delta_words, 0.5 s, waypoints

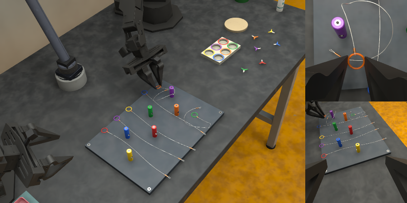R -246 626 465, 65 58 49, 57 6 -82, 66. L -41 781 818, 30 90 -32, -74 0 -68, 19. Camera 819, -5 72 69, 100 7 0

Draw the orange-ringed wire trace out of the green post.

R right 0 tipaway 0 L left 3 down 25 near 9 tipaway 0 open 15
